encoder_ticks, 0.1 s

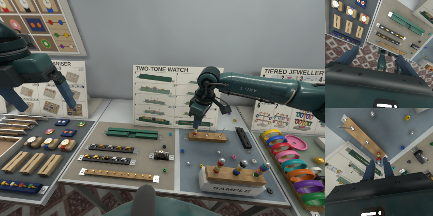R joints 87 46 -90 102 -93 88 -170, 462 -198 100, 0 0 -100, -72 69 0, 23. L joints 114 57 -88 108 -71 107 -126, 403 259 289, 1 0 -100, 0 -100 0, 110. Torso joints 314. Base. Camera 114 -10 492, 76 -9 -64, -11 -99 0
3036,2570,1026,3214,993,3054,119,23,3345,2699,1046,3278,1244,3260,615,110,314,0,0,2048

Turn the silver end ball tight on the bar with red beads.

3036,2570,1026,3214,993,3054,120,0,3345,2699,1046,3278,1244,3260,614,110,314,0,0,2048
